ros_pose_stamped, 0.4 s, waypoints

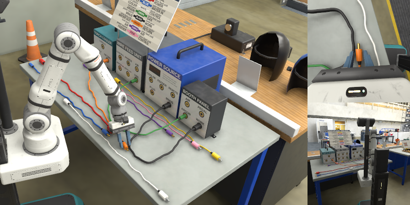R 429 -123 21, 8 -39 -92, -99 -12 -3, 29. Base. Camera 35 -1289 1162, 33 74 -59, 93 -36 7
pose: {position: {x: 0.4286, y: -0.1233, z: 0.0214}, orientation: {x: 0.732, y: -0.651, z: 0.159, w: 0.122}}
gripper: {position: 0.0290}
base: {forward: 0.0000, left: 0.0000, turn_left: 0.000}

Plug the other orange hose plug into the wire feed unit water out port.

pose: {position: {x: 0.4274, y: -0.1282, z: 0.0232}, orientation: {x: 0.729, y: -0.653, z: 0.154, w: 0.136}}
gripper: {position: 0.0288}
